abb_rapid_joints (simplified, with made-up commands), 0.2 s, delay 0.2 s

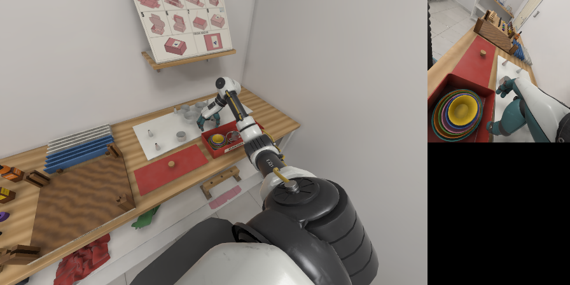R joints 40 38 76 70 -104 -63, 516 -399 96, 0 1 -100, 39 92 1, 64, tips 15 7 124, 24 87 126, 6 86 126, -10 40 66, -21 39 60. Torso joints 359. Base. Camera 68 -56 608, 51 -43 -75, -63 -78 2
MoveAbsJ [40.1,37.7,75.9,69.7,-103.7,-63.4], v10, fine, tool0;
g_MoveTo 64.4;
Set_thumb [15.0,7.1,124.5];
Set_index [24.1,86.7,125.7];
Set_middle [6.4,86.3,125.5];
Set_ring [-10.0,40.4,66.0];
Set_little [-21.3,39.2,59.8];
Set_torso [358.7];
Set_base [0.0,0.0,0.0];

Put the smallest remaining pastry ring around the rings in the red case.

MoveAbsJ [47.0,23.9,71.4,55.1,-102.6,-60.6], v300, fine, tool0;
Set_thumb [14.4,6.4,124.5];
Set_index [24.0,86.9,125.5];
Set_middle [6.3,87.4,125.4];
Set_ring [-10.1,40.1,65.4];
Set_little [-21.1,39.2,60.0];
Set_base [0.1,0.0,0.0];
